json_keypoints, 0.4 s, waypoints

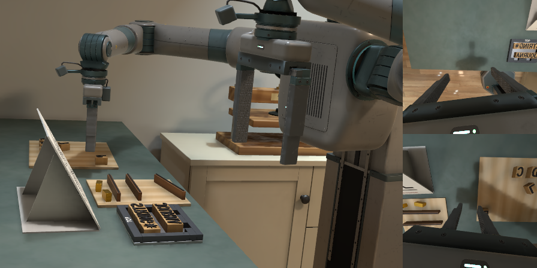R 545 -355 77, -1 0 -100, -34 -94 0, 46. L 528 422 262, 0 0 -100, 0 -100 0, 128. Base. Camera 1073 1214 467, -47 -86 -20, -88 46 9
{"right": {"points": [546.0, -354.7, 196.7, 556.6, -323.6, 76.7, 533.9, -385.7, 76.8]}, "left": {"points": [527.8, 422.3, 381.9, 527.9, 347.9, 262.1, 527.8, 495.9, 261.6]}, "base": [0.0, 0.0, 0.000]}

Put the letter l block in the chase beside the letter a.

{"right": {"points": [552.7, -517.5, 192.0, 579.2, -498.2, 71.9, 525.8, -537.3, 72.1]}, "left": {"points": [527.7, 422.3, 381.4, 527.8, 347.8, 261.7, 527.7, 495.8, 261.1]}, "base": [0.0, -0.1, -0.001]}
